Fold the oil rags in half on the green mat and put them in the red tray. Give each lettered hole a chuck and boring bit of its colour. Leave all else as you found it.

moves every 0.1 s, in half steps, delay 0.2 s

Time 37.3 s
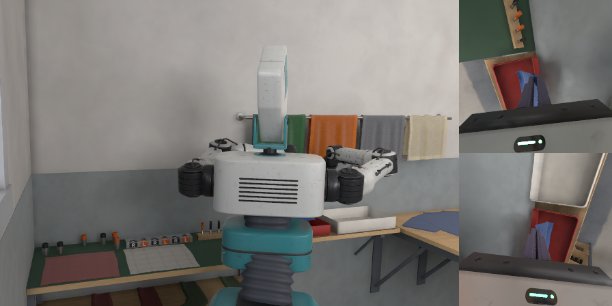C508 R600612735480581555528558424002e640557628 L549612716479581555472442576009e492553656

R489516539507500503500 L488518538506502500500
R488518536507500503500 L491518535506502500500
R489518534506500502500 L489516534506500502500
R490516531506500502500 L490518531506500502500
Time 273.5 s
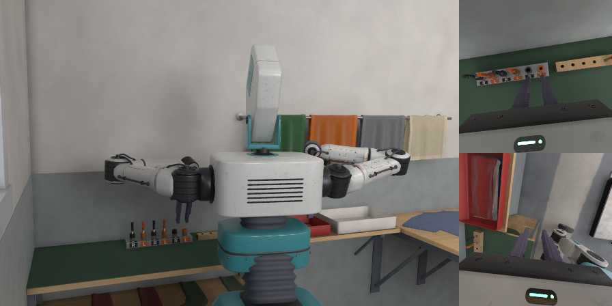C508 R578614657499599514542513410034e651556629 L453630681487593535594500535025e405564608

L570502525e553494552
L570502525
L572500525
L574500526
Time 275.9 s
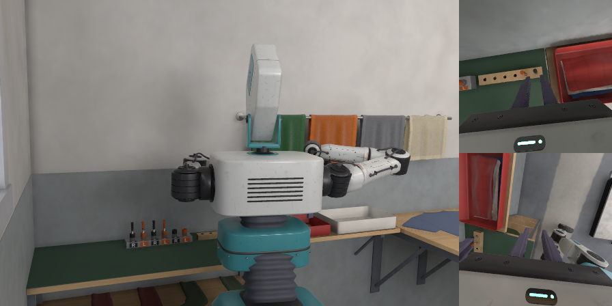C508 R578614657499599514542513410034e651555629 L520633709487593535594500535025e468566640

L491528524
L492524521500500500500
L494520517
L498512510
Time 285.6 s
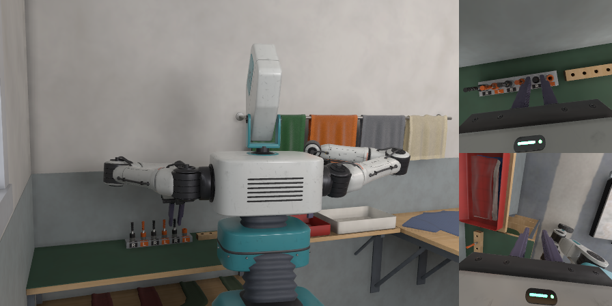C508 R578614658499599514542513410034e651555629 L445635687487593535594500534025e405566607

L513488477
L518488486
L534490496
L547492505
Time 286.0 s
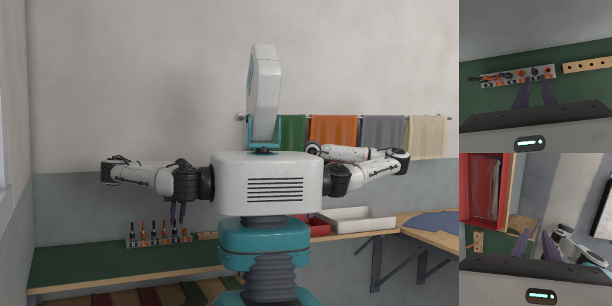C508 R578614657499599514542513410034e651555629 L447631681487593536594500534025e403565604

L553496514
L553500518
L557502520
L560500521
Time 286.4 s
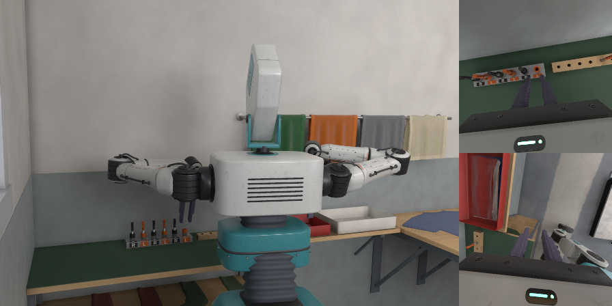C508 R578614657499599514542513410034e651555629 L458630683487593535594500534025e407564610

L566500523
L570500525
L574500526
L573502528
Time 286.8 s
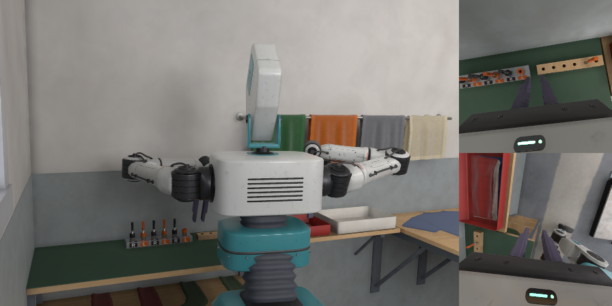C508 R578614657499599514542513410034e651555629 L471630688487593535594500534025e417564621

L573502528
L573502528
L569502527
L565502525
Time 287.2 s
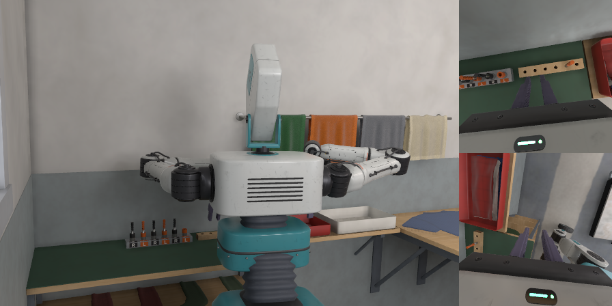C508 R578614657499599514542513410034e651555629 L488630694487593535594500534025e431564630

L562502524
L556504522
L546504520
L538504517
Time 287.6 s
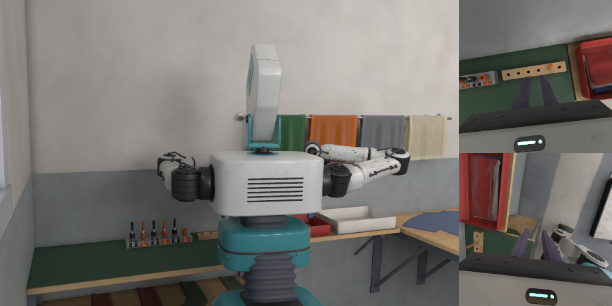C508 R578614657499599514542513410034e651555629 L502631700487593535594500534025e445565637

L530504516
L523504513
L515504510
L507506509
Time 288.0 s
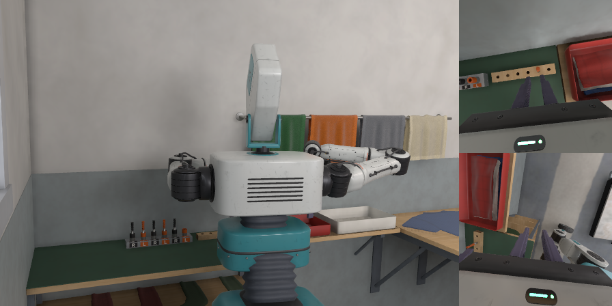C508 R578614657499599514542513410034e651555629 L509632703487593535594500534025e455566639

L499514515
L494522521
L491528524
L491530524
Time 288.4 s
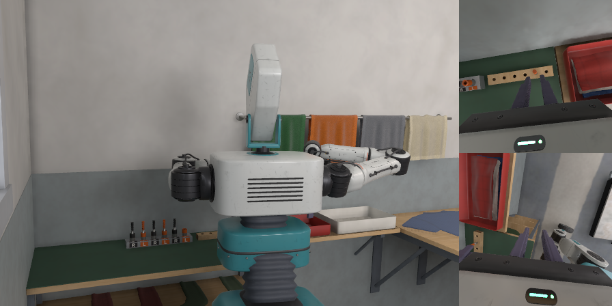C508 R578614657499599514542513410034e651555629 L511634707487593535594500534025e458567639

L491528522
L495522519
L496512509
hold
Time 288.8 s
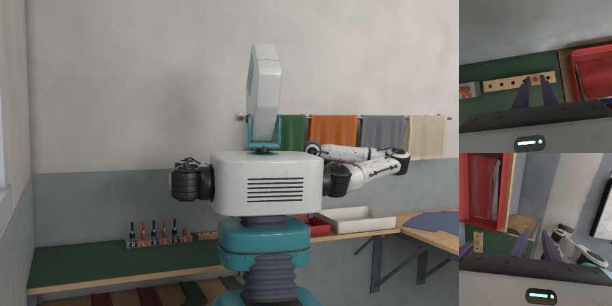C508 R578614657499599514542513410034e651555629 L509640712487593535594500534025e460570640

hold
L500500500500500500475
hold
hold
hold
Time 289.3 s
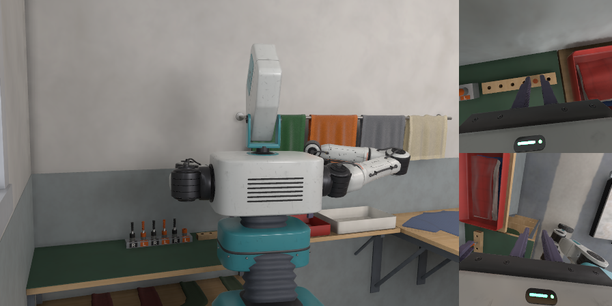C508 R578614657499599514542513410034e651555629 L508641713487593535594500534025e461571640

hold
hold
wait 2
L500486500
L502474501
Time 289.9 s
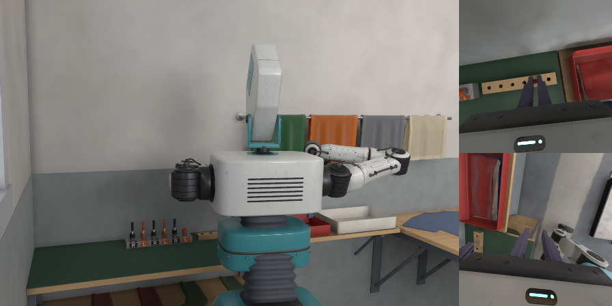C508 R578614657499599514542513410034e651555629 L508641713487593535594500534010e461571640

L500470500
L500470500
L498468493
L500470483
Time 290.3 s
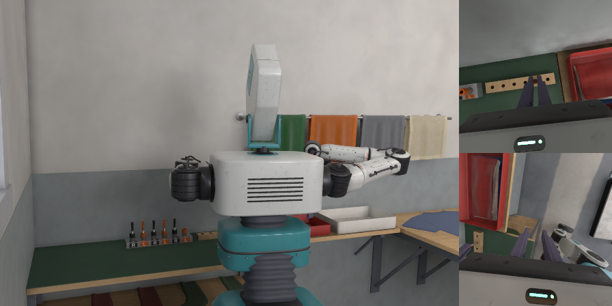C508 R578614657499599514542513410034e651555629 L509636713487593535594500534010e461569640

L497472473
L496474466
L484480468
L474484473
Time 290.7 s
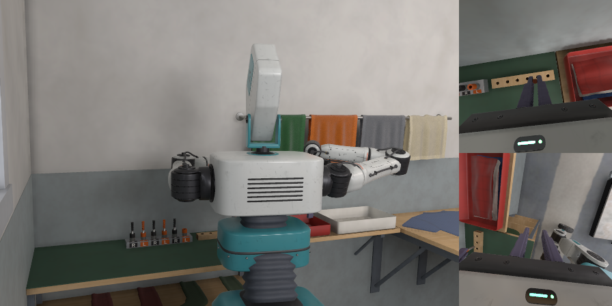C508 R578614657499599514542513410034e651555629 L508630708487593536594500534010e458565639

L463488475
L454492476
L450496479
L451498481
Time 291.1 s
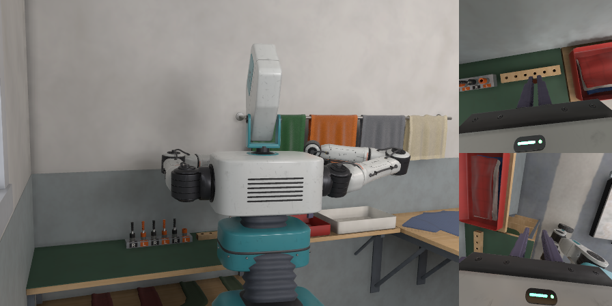C508 R578614657499599514542513410034e651555629 L502626702487593536594500534010e449562638

L451500483
L449500482
L447500482
L447500482
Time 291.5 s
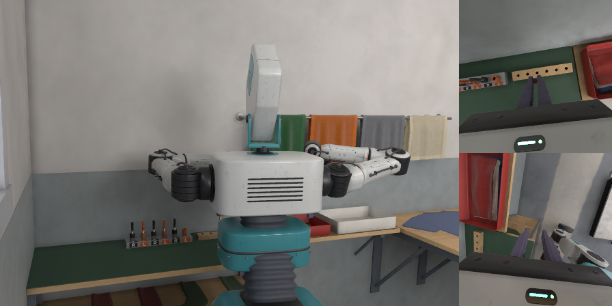C508 R578614657499599514542513410034e651555629 L492626698487593535594500534010e438562634

L447498482
L449498482
L451500483
L453500484
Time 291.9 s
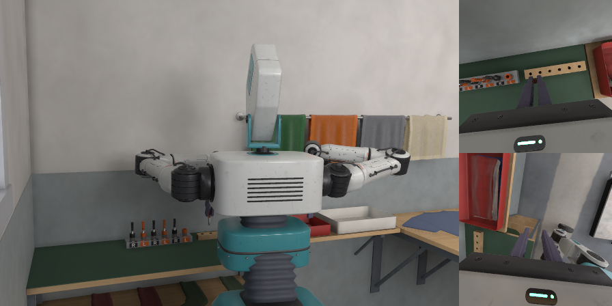C508 R578614657499599514542513410034e651555629 L479626693487593535594500534010e427562628

L454500485
L456500485
L460500487
L463500490
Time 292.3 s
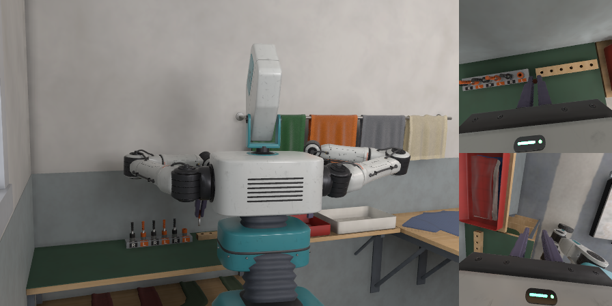C508 R578614657499599514542513410034e651555629 L469626690487593535594500534010e418562622

L463500496
L463500503
L466500510
L473500515
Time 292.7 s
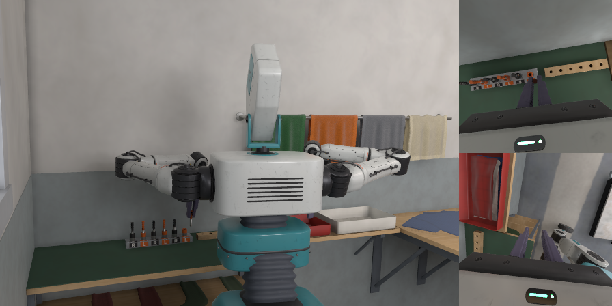C508 R578614657499599514542513410034e651555629 L460626688487593535594500534010e412562616

L480506518
L488512519
L496510511
hold
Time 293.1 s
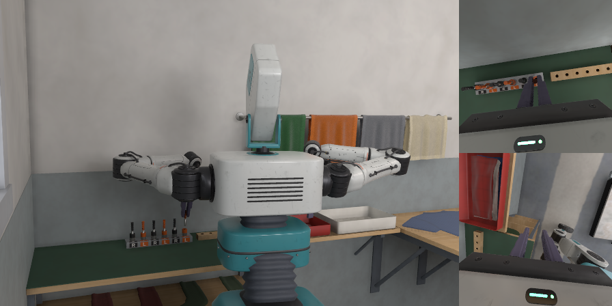C508 R578614657499599514542513410034e651555629 L455626691487593535594500534010e411563614

hold
L498502499
L498504499
L500506500
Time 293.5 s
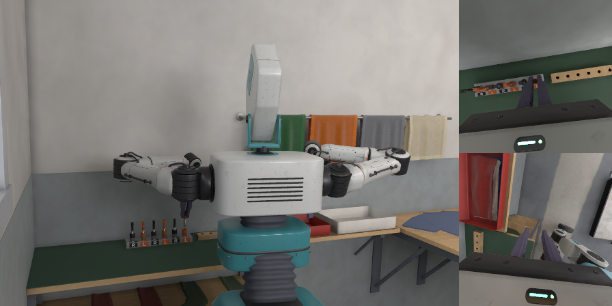C508 R578614657499599514542513410034e651555629 L454627692487593535594500534010e411563615

L500508500
L500510500
L500510500
L500510500
